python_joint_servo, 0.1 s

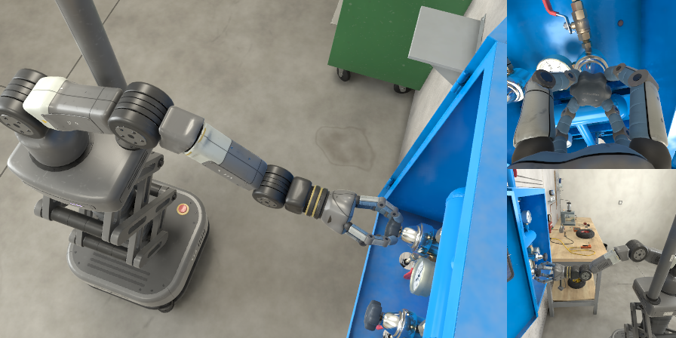R joints -91 64 60 4 -34 -33, 17 735 1089, 3 100 0, -49 1 87, 36, tips 0 -26 123, 29 0 123, 0 24 123, -29 0 123. Torso joints 253. Camera 341 578 1851, -42 -14 -90, -34 94 1
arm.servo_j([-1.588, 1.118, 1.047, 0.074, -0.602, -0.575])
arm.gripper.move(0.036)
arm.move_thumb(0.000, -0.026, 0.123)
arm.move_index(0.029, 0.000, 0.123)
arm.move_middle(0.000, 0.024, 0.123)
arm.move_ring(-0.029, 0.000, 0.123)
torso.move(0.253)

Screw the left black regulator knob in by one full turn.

arm.servo_j([-1.588, 1.118, 1.045, 0.078, -0.596, -0.158])
arm.gripper.move(0.018)
arm.move_thumb(0.000, 0.009, 0.100)
arm.move_index(-0.017, 0.000, 0.089)
arm.move_middle(0.000, -0.019, 0.088)
arm.move_ring(0.017, 0.000, 0.089)
